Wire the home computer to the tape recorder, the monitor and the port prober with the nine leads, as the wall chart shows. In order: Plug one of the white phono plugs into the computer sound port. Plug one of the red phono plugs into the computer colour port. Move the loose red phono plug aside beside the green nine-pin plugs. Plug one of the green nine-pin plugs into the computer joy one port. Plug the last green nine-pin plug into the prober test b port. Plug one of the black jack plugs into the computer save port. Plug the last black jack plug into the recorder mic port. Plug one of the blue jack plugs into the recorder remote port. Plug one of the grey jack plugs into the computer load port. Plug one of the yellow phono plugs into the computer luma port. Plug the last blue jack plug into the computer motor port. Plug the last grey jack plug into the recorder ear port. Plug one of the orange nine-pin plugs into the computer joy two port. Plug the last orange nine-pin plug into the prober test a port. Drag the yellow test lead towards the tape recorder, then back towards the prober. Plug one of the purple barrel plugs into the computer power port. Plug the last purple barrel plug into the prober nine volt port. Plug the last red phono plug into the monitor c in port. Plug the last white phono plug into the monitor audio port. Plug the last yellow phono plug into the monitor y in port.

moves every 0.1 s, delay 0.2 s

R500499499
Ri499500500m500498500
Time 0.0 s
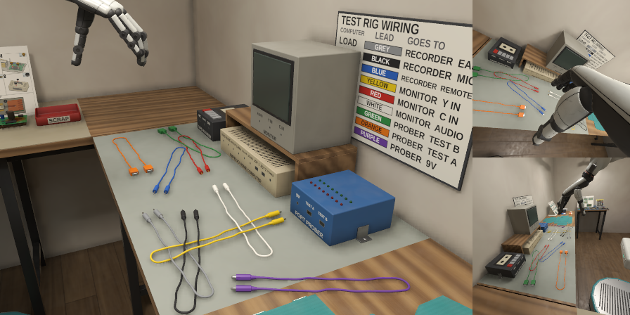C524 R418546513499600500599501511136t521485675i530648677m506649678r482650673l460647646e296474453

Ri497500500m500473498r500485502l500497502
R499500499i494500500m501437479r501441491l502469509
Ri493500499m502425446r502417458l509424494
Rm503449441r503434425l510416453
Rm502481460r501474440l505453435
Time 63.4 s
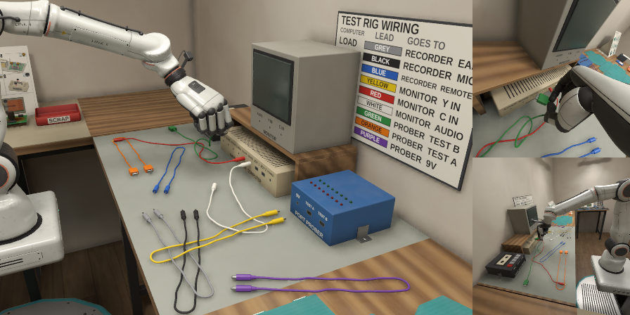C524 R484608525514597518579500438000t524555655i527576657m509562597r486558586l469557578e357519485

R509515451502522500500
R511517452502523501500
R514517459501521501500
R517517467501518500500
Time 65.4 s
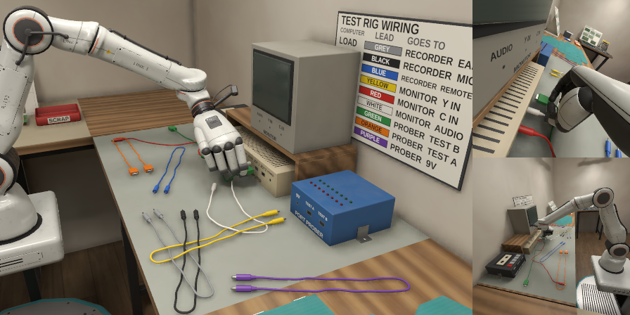C524 R501624497528596494531485406000t524555654i527576657m509562597r486558586l469557578e380526494

R501500500
hold
hold
hold
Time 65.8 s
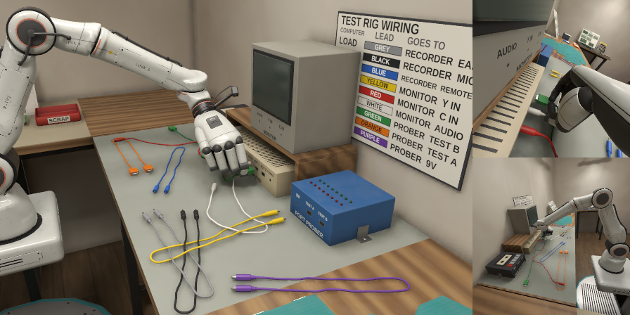C524 R501624496528596493531484406000t523555654i527576657m509562597r486558586l469557578e381527494

R501500500
R502500500
R503499500
R504499501
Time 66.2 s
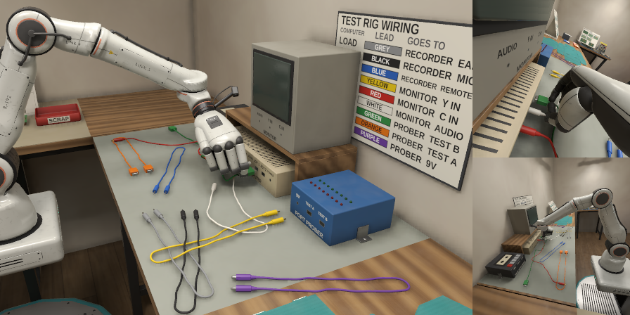C524 R502624496528596493531484406000t523556654i527576657m509562597r486558586l469557578e381527494

R504499502
R505499502
R505497502t503504498i500495497m500501499r499501499
R506496502t504505498i501495497m500501498r499501498l501501499
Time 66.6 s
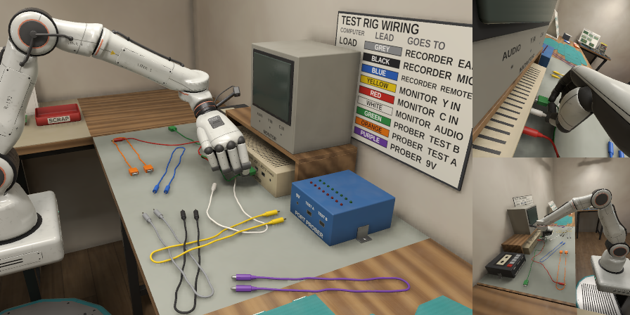C524 R503624497528596493531484406000t521556654i527576657m509562597r486558586l469557578e382527494

R505496502t505506498m500501498l501501498
Ri501494497m500500498r500501498
Rt506507497i501493497m500500497r500501498l500501498
hold
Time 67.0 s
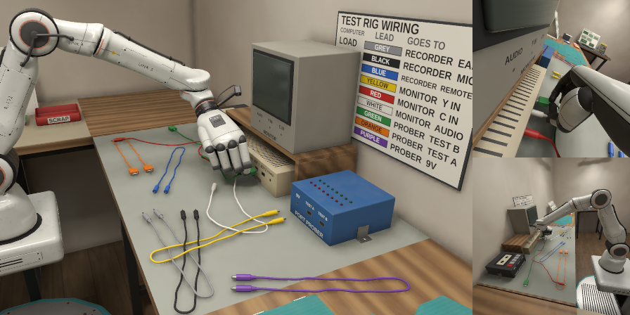C524 R503623497528596493531484406000t519556654i527575656m509563595r486559584l470558576e382527494

Rt506508496i501492496m500501497r500501497l500501498
hold
hold
R501498501t506509496m500500498r500501498l500500499
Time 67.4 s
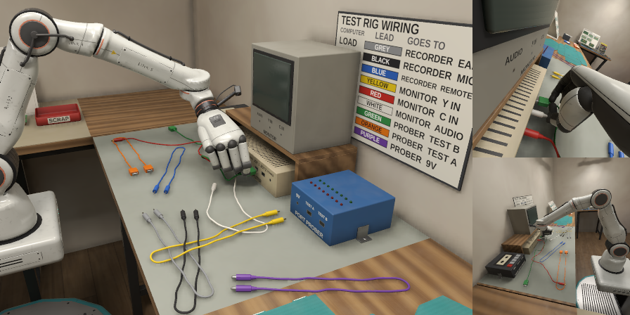C524 R503623497528596493531484406000t519556654i526575656m509564591r486560581l469559574e382527494

R497498500
R495498498
R496499498500501499500
R500500501497504496500
